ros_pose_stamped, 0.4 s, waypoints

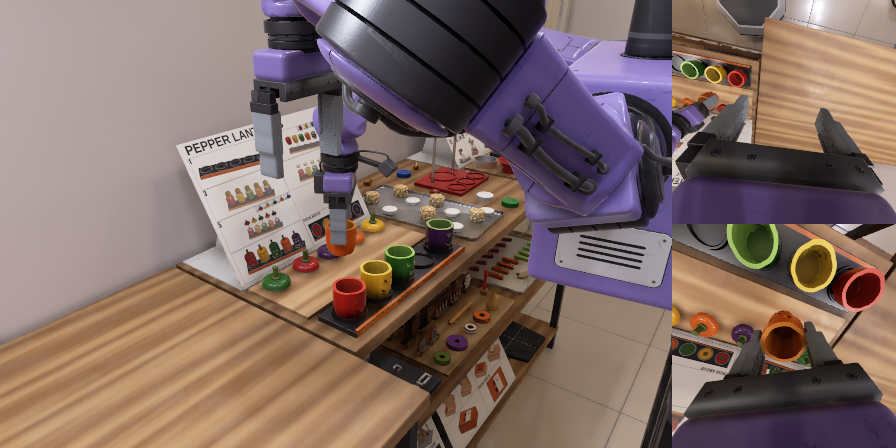R 495 -10 914, 1 1 -100, -40 92 0, 55. L 383 260 1152, 0 0 -100, 13 99 0, 94. Base. Camera 31 760 1341, 48 -77 -42, -86 -52 -2
right_pose: {position: {x: 0.4947, y: -0.0097, z: 0.9145}, orientation: {x: -0.206, y: 0.979, z: 0.002, w: 0.003}}
right_gripper: {position: 0.0554}
left_pose: {position: {x: 0.3832, y: 0.2600, z: 1.1523}, orientation: {x: -0.066, y: -0.998, z: 0.002, w: 0.001}}
left_gripper: {position: 0.0940}
base: {forward: 0.0000, left: 0.0000, turn_left: 0.000}

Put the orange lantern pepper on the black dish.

right_pose: {position: {x: 0.3974, y: -0.1336, z: 0.9285}, orientation: {x: -0.002, y: 1.000, z: 0.002, w: 0.001}}
right_gripper: {position: 0.0524}
left_pose: {position: {x: 0.3830, y: 0.2592, z: 1.1527}, orientation: {x: -0.066, y: -0.998, z: 0.002, w: 0.000}}
